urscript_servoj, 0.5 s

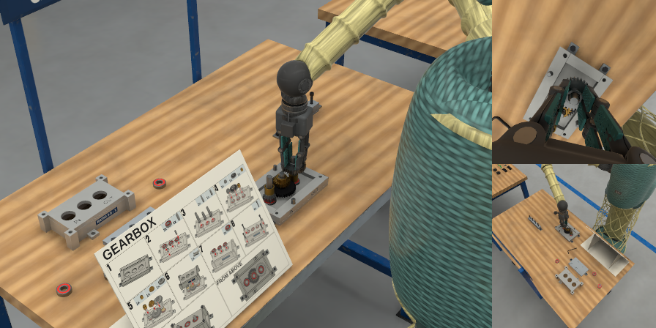R joints 112 58 43 124 84 60 -32, 573 -292 93, 0 0 -100, -99 -10 0, 25. Torso joints 811. Base. Camera -146 1079 1242, 43 -68 -60, -85 -52 -2
servoj([1.9547, 1.0068, 0.7499, 2.1725, 1.4642, 1.0541, -0.5656])
rq_move(197)
set_torso([0.811])
set_base([0.000, 0.000, 0.0000])

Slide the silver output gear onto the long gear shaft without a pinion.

servoj([1.9419, 0.9977, 0.7404, 2.1684, 1.4410, 1.0402, -0.5979])
rq_move(220)
set_base([0.000, 0.000, -0.0003])
